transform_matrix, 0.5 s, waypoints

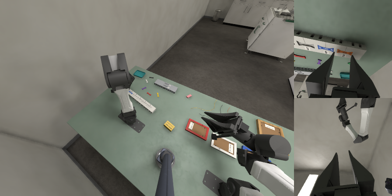R 233 -52 213, 4 99 17, -99 6 -13, 30. L 241 509 39, 34 -5 -94, 10 100 -2, 44. Camera -101 44 637, 48 36 -80, 60 -80 0
right matrix: 0.138 -0.990 0.039 0.233 0.159 0.061 0.985 -0.052 -0.978 -0.130 0.166 0.213; gripper: 0.030
left matrix: -0.936 0.096 0.339 0.241 0.082 0.995 -0.054 0.509 -0.342 -0.023 -0.939 0.039; gripper: 0.044

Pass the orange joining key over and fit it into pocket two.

right matrix: 0.139 -0.990 0.038 0.233 0.159 0.060 0.985 -0.052 -0.977 -0.131 0.166 0.214
left matrix: -0.932 0.095 0.349 0.242 0.086 0.995 -0.040 0.512 -0.352 -0.007 -0.936 0.040; gripper: 0.028
